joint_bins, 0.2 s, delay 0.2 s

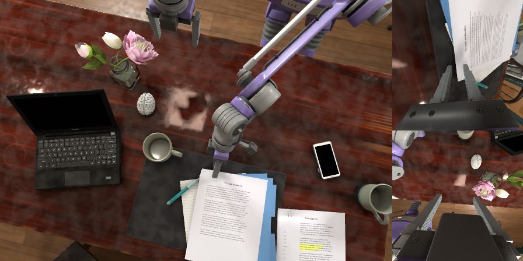R joints 29 8 83 4 83 -29, 398 -399 313, 0 0 -100, 0 -100 0, 80. L joints -34 65 101 -25 60 -46, 668 -223 26, 50 2 -86, 86 5 50, 27. Torso joints 274. Camera 709 -281 923, -17 -4 -99, -23 97 0

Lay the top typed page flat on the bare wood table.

128 128 128 128 128 128 255 129 131 124 128 128 127 88 128
